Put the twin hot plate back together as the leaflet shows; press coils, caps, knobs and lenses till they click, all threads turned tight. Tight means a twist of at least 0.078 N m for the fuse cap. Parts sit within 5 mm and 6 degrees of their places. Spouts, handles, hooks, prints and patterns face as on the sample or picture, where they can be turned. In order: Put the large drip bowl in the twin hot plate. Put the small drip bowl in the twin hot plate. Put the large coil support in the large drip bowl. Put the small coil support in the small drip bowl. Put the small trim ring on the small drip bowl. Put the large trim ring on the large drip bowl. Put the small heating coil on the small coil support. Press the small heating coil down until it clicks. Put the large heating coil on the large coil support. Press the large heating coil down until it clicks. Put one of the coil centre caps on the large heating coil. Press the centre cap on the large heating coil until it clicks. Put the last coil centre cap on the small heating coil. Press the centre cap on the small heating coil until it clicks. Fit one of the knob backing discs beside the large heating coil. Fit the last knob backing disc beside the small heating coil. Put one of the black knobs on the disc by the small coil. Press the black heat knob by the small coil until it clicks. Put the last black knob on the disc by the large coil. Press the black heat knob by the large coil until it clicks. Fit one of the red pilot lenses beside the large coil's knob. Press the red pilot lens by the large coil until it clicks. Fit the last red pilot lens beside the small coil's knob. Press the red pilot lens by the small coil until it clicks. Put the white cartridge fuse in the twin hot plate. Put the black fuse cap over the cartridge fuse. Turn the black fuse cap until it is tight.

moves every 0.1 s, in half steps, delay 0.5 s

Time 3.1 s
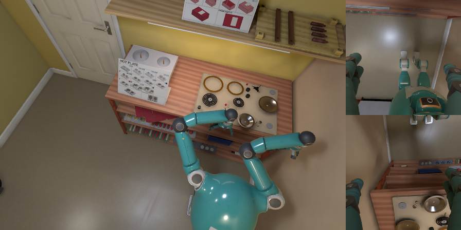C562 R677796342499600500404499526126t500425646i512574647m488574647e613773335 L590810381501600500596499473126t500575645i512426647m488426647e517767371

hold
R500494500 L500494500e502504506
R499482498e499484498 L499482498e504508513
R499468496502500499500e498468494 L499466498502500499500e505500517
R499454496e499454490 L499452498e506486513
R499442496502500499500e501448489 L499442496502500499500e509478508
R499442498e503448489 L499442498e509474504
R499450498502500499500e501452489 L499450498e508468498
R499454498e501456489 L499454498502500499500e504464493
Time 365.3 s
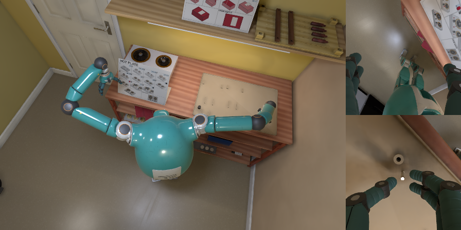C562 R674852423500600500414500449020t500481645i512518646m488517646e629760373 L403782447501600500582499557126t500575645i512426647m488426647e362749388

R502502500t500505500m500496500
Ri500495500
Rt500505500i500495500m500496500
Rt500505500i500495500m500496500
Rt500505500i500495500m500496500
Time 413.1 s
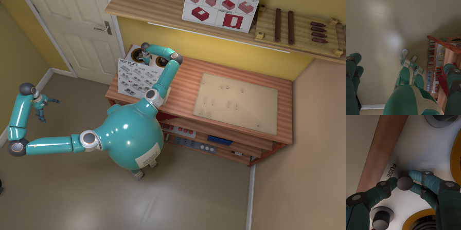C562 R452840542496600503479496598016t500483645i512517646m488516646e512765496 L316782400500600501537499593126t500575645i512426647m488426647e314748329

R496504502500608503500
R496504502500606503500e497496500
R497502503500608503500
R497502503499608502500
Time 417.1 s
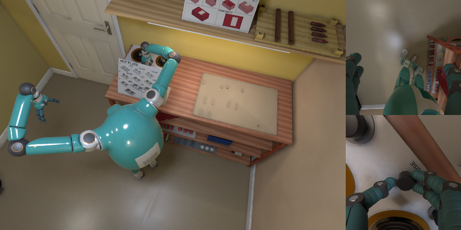C562 R452841544498600501424499435026t500478645i512521646m488521646e509764497 L316782400500600501537499593126t500575645i512426647m488426647e314748329

R498500499500392497500
R498500499500392497500t500499500m500501500
R498502499500392500500
R498500499500392500500e501496498
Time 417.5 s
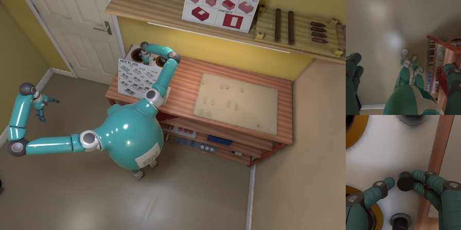C562 R451841544499600501494501400027t500477645i512521646m488522646e509764497 L316782400500600501537499593126t500575645i512426647m488426647e313748329

R500500497501392498500
R498500496501392498500
R500500497500392497500
R501500498500392497500
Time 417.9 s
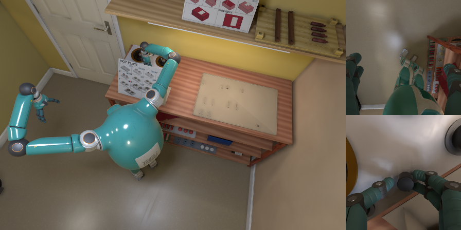C562 R451841544499600501568501427029t500476645i512522646m488522646e509765498 L316782400500600501537499593126t500575645i512426647m488426647e314748329

R501502498498392499500
R503500497498392499500
R501500498501392498500e501496498
R501500498501392498500
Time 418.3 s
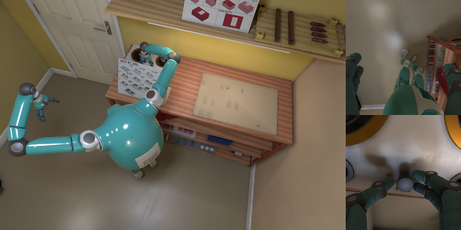C562 R451841543498600501600502498030t500476645i512522646m488523646e509765497 L316782400500600501537499593126t500575645i512426647m488426647e313749329

R501500498498392499500
R503502500498392499500
R503500500501392498500
R503500500501392498500
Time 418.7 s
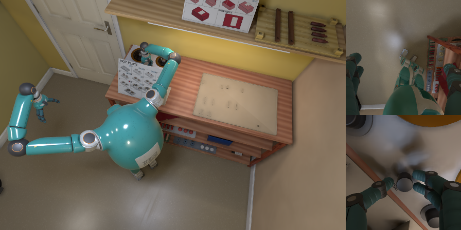C562 R451841543499600501570501571030t500476645i512522646m488523646e510766497 L316782400500600501537499593126t500575645i512426647m488426647e313749329

R502500501498400499500
R502500501498436499500
hold
hold
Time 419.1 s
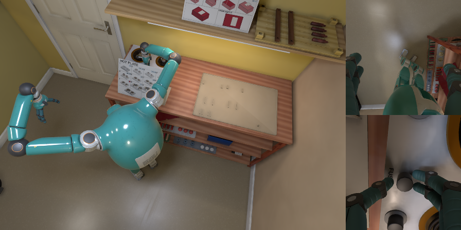C562 R451841542498600501497499600030t500476645i512522646m488523646e510766497 L316782400500600501537499593126t500575645i512426647m488426647e314748329

hold
R500500500500502500500t500504500i500496500m500496500
R500500500500504500500
R500500500500504500500t500504500m500496500
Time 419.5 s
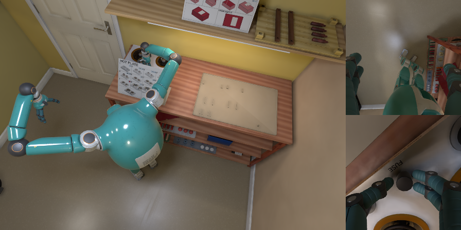C562 R452841543498600501436498577030t500476645i512522646m488523646e511767497 L316782400500600501537499593126t500575645i512426647m488426647e314748329

R500500500500504500500t500504500i500496500m500496500
Rt500504500i500496500m500496500
R500500500500502500500t500504500i500496500m500496500
Rt500501500i500499500m500501500
R500502500t500505498i500497499m500497499
